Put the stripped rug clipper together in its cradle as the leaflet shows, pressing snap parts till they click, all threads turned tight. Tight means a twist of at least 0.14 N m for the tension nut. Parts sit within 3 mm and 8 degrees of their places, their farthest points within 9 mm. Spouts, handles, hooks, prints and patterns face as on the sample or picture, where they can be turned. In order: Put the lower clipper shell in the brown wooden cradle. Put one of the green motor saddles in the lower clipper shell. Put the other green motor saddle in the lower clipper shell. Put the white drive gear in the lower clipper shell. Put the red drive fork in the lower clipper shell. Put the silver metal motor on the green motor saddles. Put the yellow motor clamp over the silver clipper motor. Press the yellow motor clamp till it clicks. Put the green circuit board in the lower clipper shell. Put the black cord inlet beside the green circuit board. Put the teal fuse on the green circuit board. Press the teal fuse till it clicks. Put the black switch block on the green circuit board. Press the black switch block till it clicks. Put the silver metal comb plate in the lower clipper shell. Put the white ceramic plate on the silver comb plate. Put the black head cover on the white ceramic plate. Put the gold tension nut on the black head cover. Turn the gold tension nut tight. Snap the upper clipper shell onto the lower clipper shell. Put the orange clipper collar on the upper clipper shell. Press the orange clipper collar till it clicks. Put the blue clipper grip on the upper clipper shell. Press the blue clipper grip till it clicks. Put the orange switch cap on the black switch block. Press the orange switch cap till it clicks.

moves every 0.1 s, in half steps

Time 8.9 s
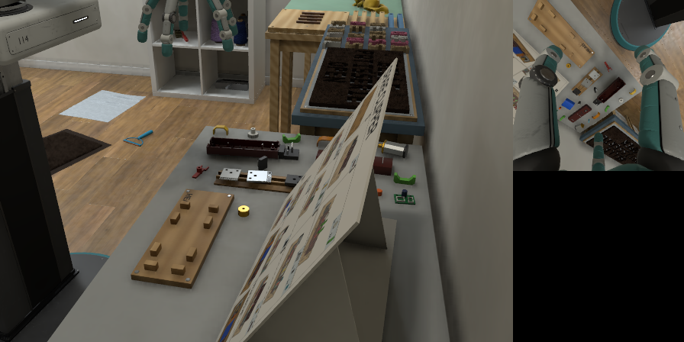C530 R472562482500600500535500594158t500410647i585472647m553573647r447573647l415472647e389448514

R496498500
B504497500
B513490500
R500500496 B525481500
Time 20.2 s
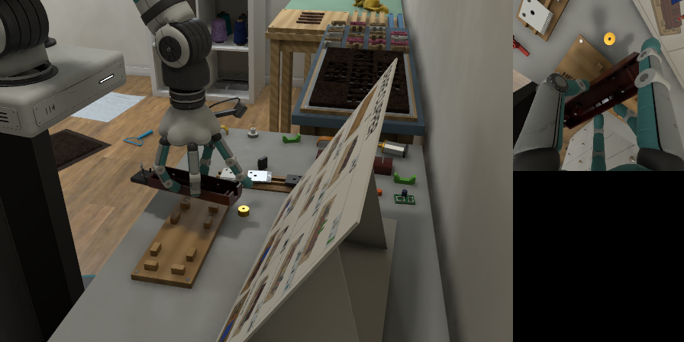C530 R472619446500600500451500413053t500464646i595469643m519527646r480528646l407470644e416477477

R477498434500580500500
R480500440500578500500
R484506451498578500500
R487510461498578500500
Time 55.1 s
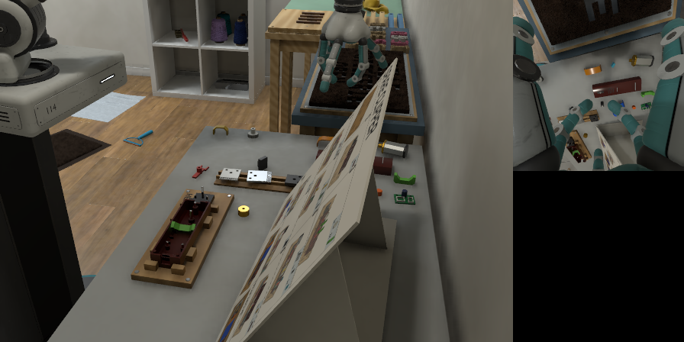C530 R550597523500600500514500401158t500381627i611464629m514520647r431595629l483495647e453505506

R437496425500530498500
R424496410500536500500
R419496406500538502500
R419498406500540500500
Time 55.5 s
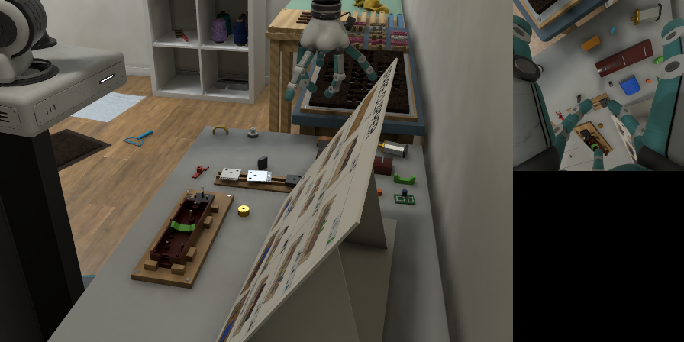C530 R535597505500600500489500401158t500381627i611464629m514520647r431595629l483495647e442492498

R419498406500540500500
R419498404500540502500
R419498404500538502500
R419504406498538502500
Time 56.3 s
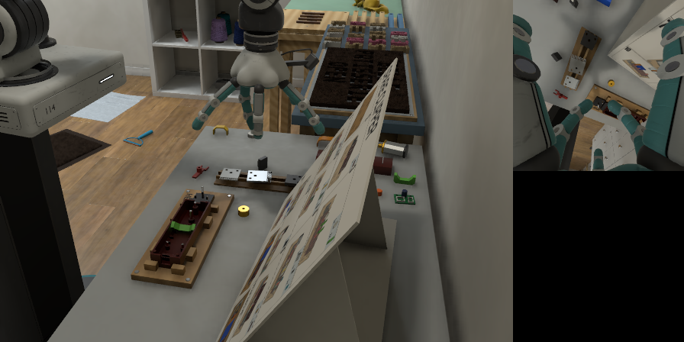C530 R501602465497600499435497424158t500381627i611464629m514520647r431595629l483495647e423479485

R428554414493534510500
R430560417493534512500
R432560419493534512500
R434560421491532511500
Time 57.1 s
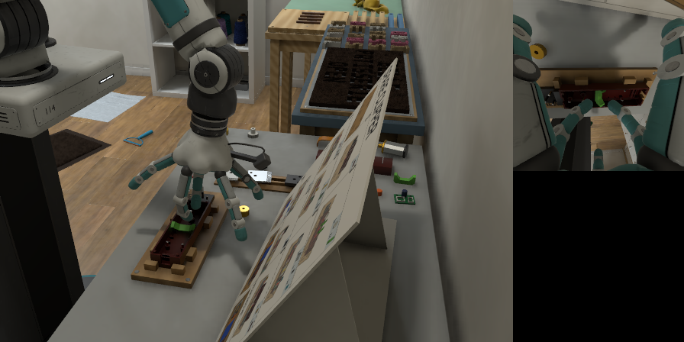C530 R475626434482598495411481459158t500381627i611464629m514520647r431595629l483495647e429487469

R494510494
hold
R498498500500500500500
hold
R498506500
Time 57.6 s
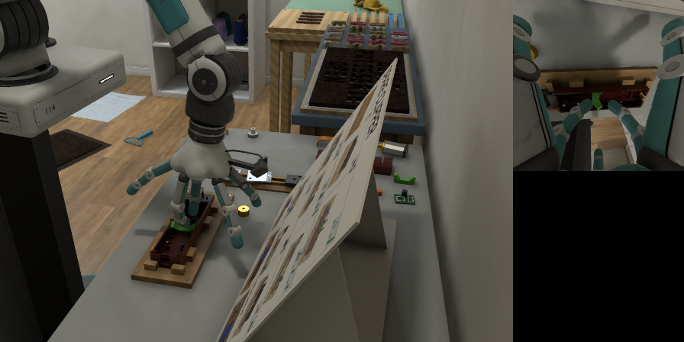C530 R474627433481598495410481460158t500381627i611464629m514520647r431595629l483495647e429487468

R498520500
R498528500
R498526500
R498516500
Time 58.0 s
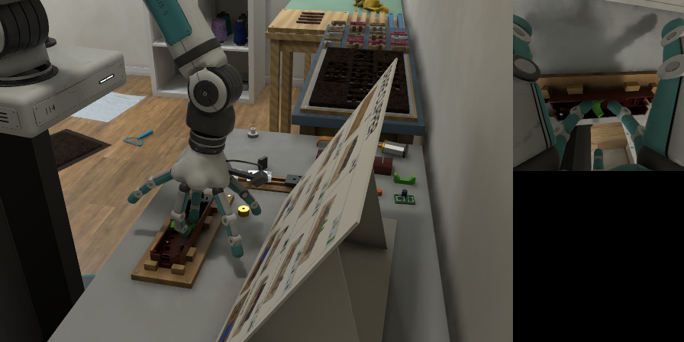C530 R474633433481598495410481460158t500381627i611464629m514520647r431595629l483495647e432490466

hold
hold
Rl499500500
Rl498500500
Rt500500499m499498500l502501500
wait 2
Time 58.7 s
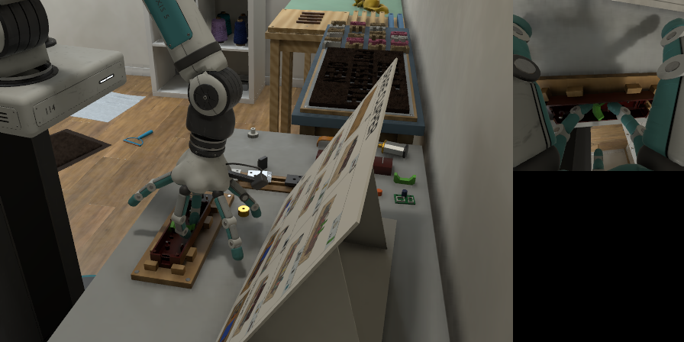C530 R474633433481598495410481460157t500381627i611464629m514519647r431595629l484495647e433490466

Rm498498500l502501500
Rl502501500
Rt500500501m498498500l502501500
Rm499498500l502501500
Rm499498500l502501500
Rm499498500l502500500
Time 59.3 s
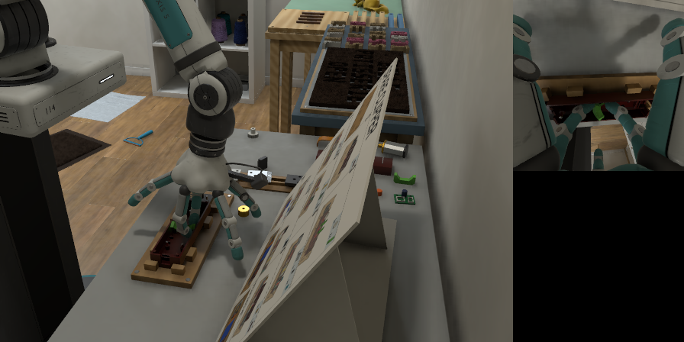C530 R474633433481598495410481460154t500381627i611464629m511516647r431595629l486496647e433490466

Rt500500499m499498500l503500500
Rm498498500l503500499
Rl504501498
Rl504501498
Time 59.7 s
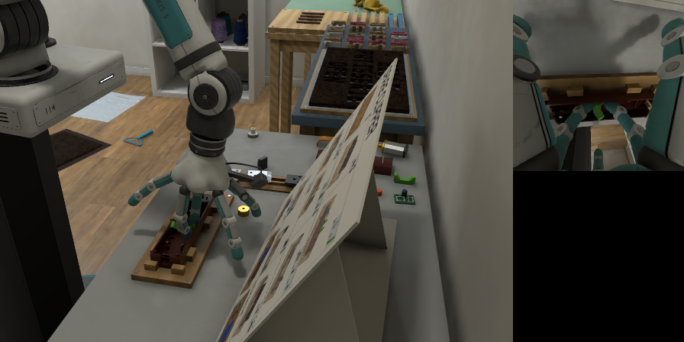C530 R474633433481598495410481460153t500381626i611464629m510514648r431595629l488495647e433490466

R498500500496500502500t500500501m498498500l504502498
R500498502490500503500l504503498
R500498502484500503500m499498500
R500498502482500503500m499497500
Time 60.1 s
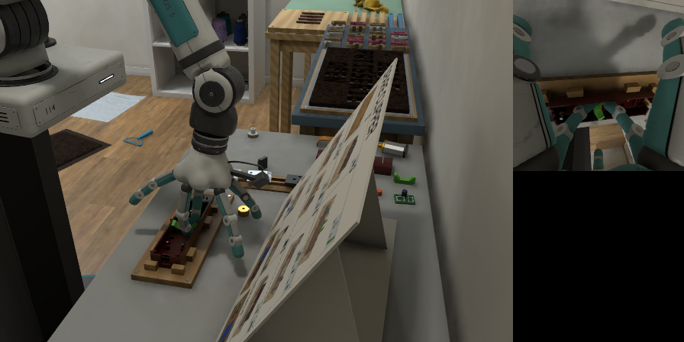C530 R474633433480597488411477462153t500381627i611464629m510514648r431595629l488496647e433490468

R498498502482500505500t500500499m499497499
R498498500482500505500m498495498l503502498
R498498500484500503500m498495498l503502498
R498498500490500501500m498495497
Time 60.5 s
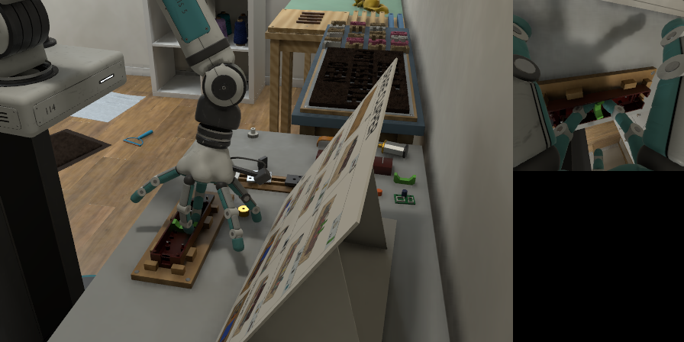C530 R474633433477594476411469465151t500381626i611464629m509512648r431595629l487495648e435490471

R498498500494500502500m498495497
Rt500500501
Rm498495498l503502498
hold
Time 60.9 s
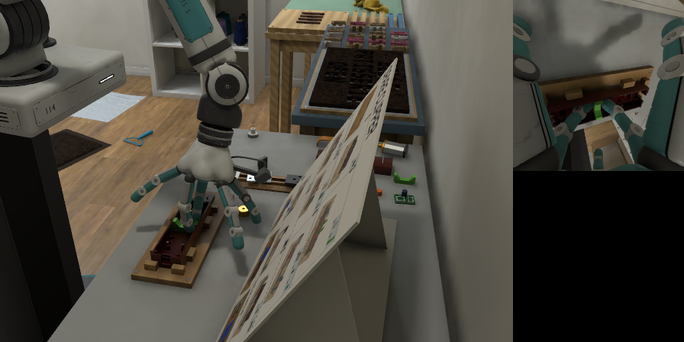C530 R474633433476593473411468466150t500381627i611464629m508510647r431595629l487495648e436490472

hold
R498500498504500498500
R498502496508500497500t500500499m498497498
hold
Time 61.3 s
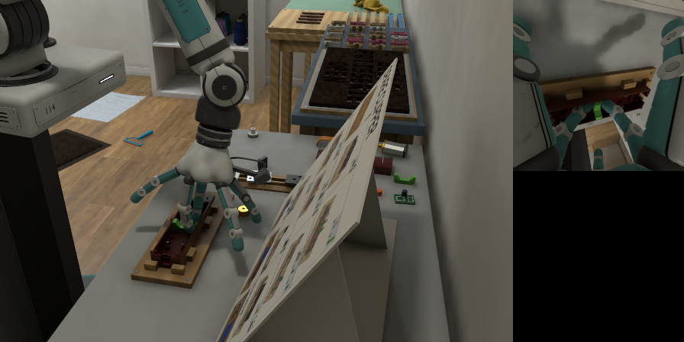C530 R474633433477595477411470465150t500381627i611464629m507510647r431595629l487495647e435490471

Rm499498499l502501499
hold
Rt500500501
Rm502502500l497500500
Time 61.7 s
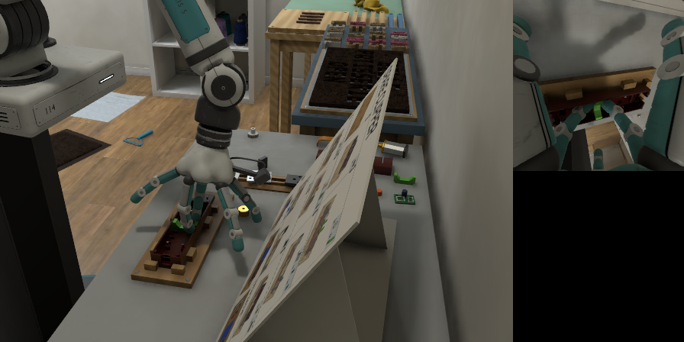C530 R474633433477595477411470465150t500381627i611464629m507510647r431595629l486495647e435490471

hold
hold
Rt500500499m502502500l498499500
hold
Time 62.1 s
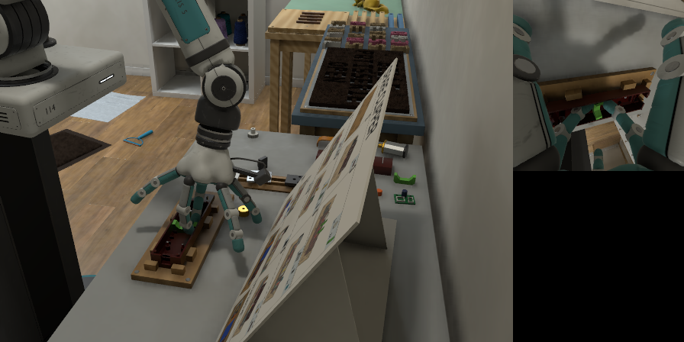C530 R474633433477595477411470465152t500381627i611464629m509513647r431595629l485495647e435490471

Rm501502500l498498500
Rm501502500l498498500
Rm501502500l498498500
Rt500500501m501502500l496499501
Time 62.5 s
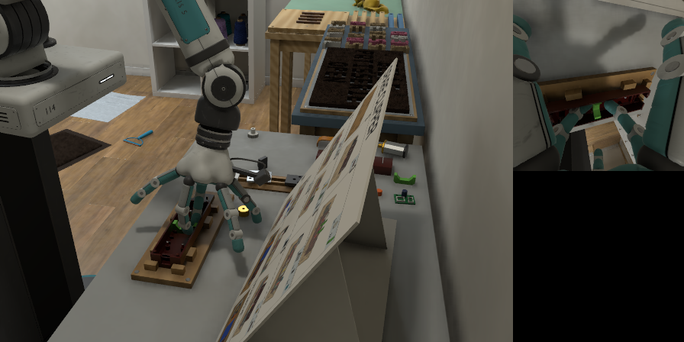C530 R474633433477595477411470465154t500381626i611464629m511515647r431595629l483493647e435490471

Rm502502500
Rl497500500
Rm502502500
Rt500500499
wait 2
R498500500
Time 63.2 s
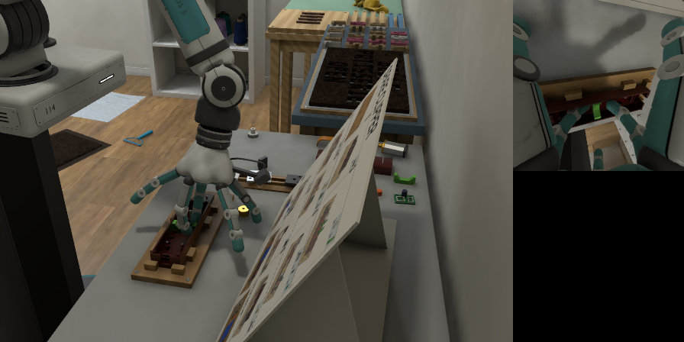C530 R474633433477595477411470465156t500381626i611464629m513518647r431595629l480492647e435490471

R496500502
Rt500500501
Rl500501500
R498500500502500500500l499502501
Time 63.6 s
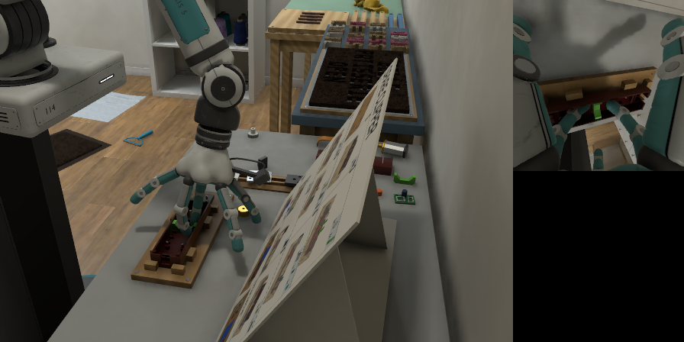C530 R474633433477595477411470465156t500381627i611464629m513518647r431595629l480493647e435490471

hold
R498490498502498498500l498502501
R496474498507498492500
R494462498515500485500l499501500
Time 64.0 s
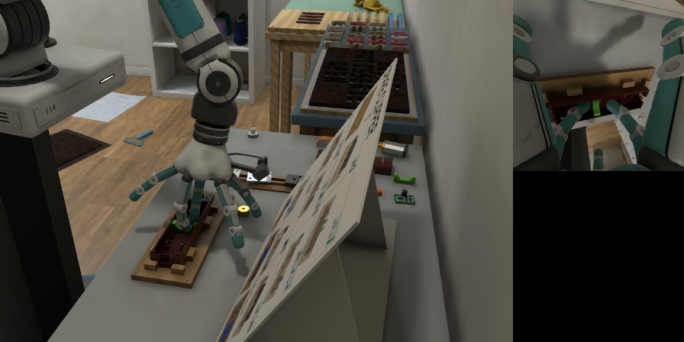C530 R474630433481596481410475463156t500381627i611464629m513518647r431595629l478494648e433488471

R494456498524498478500l500501499
R496462498526498474500l500499499
R496474496524498476500l500499499
R498488496517498483500
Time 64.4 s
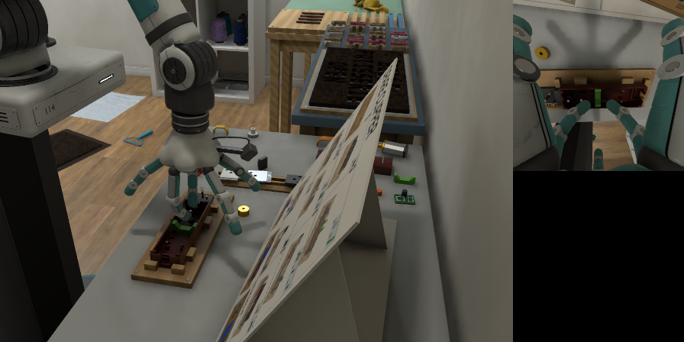C530 R474624433498600498409497460156t500381627i611464629m513518647r431595629l479494647e422482470

Rl500499500
R498498500502500498500
R498498502
hold
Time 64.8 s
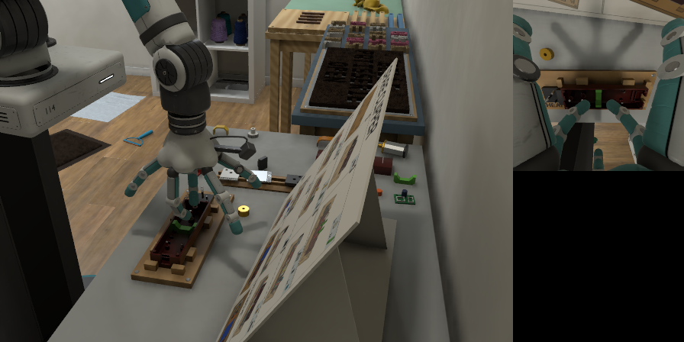C530 R474623433500600500409500460156t500381627i611464629m513518647r431595629l479493647e420482469

hold
Rt500508507i499500501m499499500r501499502l502501500
Rt500523516i486504511r509488511
Rt500525516i481506513r512484513
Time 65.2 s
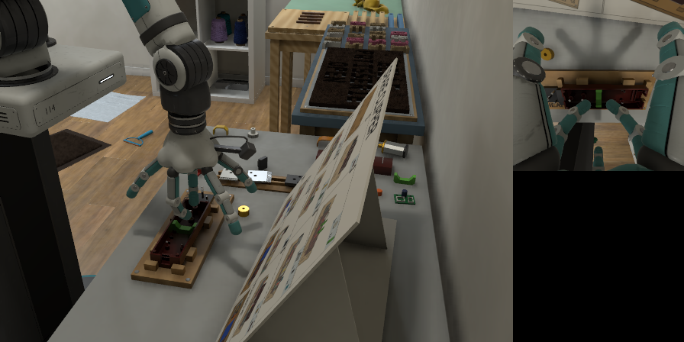C530 R474623433500600500409500460141t500395639i605466635m512517647r435589635l480494647e420482469

Rt500532515i481506512r512484512
Rt500535511i480507510r513483510
Rt500536508i479507508r513482509
Rt500530503i479507507r513482507
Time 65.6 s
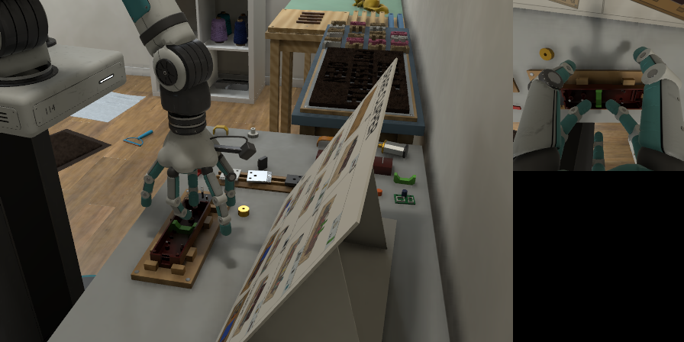C530 R474623433500600500409500460095t500438653i580474648m512517647r451568648l481494647e421482469

Rt500523498i479507505r513482505
Rt500517496i479507503r513482504
Rt500514495i478507502r513481502
Rt500509496i479507500r513482500
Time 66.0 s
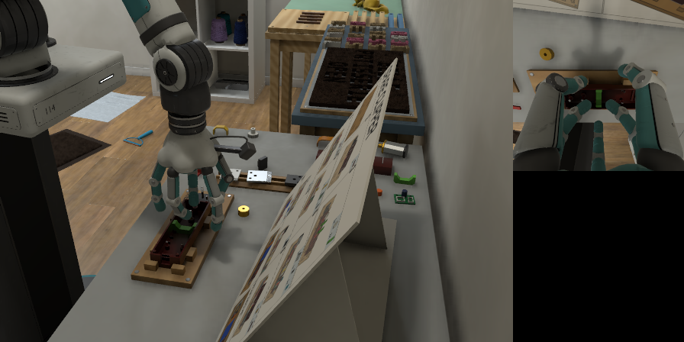C530 R474623433500600500409500460062t500461648i555482652m512517647r466546653l481494647e421482469

Ri483505499r513482499
R500498502500498500500i488504498r513482497
R507498515500482498500i492503497r513482495
R516498529498462496500i494502497r513483494
